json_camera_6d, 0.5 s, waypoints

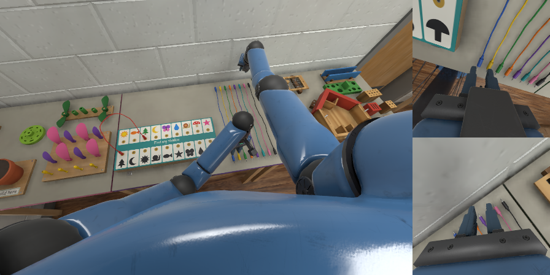R 226 -413 931, 1 -6 100, 96 30 0, 23. L 139 63 740, 3 54 84, 94 -29 15, 23. Base. Camera 768, 0 -46 -89
{"right": {"position": [0.226, -0.413, 0.931], "rotation": [0.295, -0.954, -0.060, 0.955, 0.295, 0.004], "gripper": 0.023}, "left": {"position": [0.139, 0.063, 0.740], "rotation": [-0.329, -0.789, 0.519, 0.944, -0.294, 0.151], "gripper": 0.023}, "base": [0.000, 0.000, 0.000]}

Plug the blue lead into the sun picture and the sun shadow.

{"right": {"position": [0.224, -0.413, 0.930], "rotation": [0.294, -0.954, -0.061, 0.956, 0.294, 0.003], "gripper": 0.023}, "left": {"position": [0.140, 0.064, 0.754], "rotation": [-0.329, -0.751, 0.573, 0.939, -0.323, 0.115], "gripper": 0.023}, "base": [0.000, 0.000, 0.001]}
